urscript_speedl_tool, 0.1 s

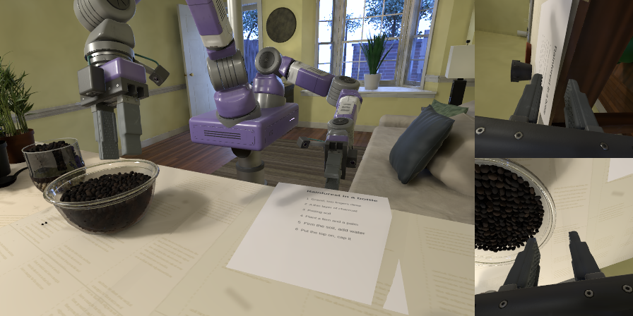R -184 122 391, 7 92 -40, 88 -24 -40, 40. L 186 266 535, -39 21 -90, 8 98 19, 32. Camera 1201, -2 35 94, 100 6 0

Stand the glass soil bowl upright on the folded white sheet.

speedl(in_tool([0.042, -0.221, -0.041, 0.09, 0.36, 0.48]), a=5) # right
rq_move(146) # right
speedl(in_tool([0.000, 0.000, 0.000, 0.00, 0.00, 0.00]), a=5) # left
rq_move(168) # left
